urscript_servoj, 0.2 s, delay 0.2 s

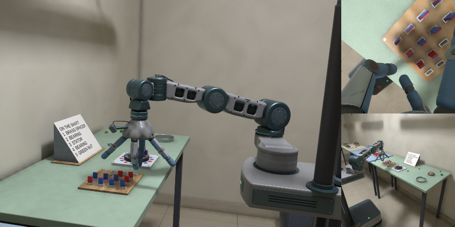R joints 83 -112 70 21 -28 90 145, 532 126 89, 0 0 -100, 3 -100 0, 13, tips 0 -16 157, 124 0 138, 0 16 158, -124 0 139. Torso joints 568. Base. Camera 184 1176 456, 22 -96 -16, -97 -23 5
servoj([1.4425, -1.9469, 1.2191, 0.3582, -0.4897, 1.5645, 2.5300])
rq_move(234)
set_thumb([0.000, -0.016, 0.157])
set_index([0.124, 0.000, 0.138])
set_middle([0.000, 0.016, 0.158])
set_ring([-0.124, 0.000, 0.139])
set_torso([0.568])
set_base([0.000, 0.000, 0.0000])

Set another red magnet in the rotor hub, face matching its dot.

servoj([1.4485, -1.9530, 1.2182, 0.3571, -0.4914, 1.5656, 2.5316])
set_ring([-0.124, 0.000, 0.138])
set_base([0.063, 0.000, 0.0000])
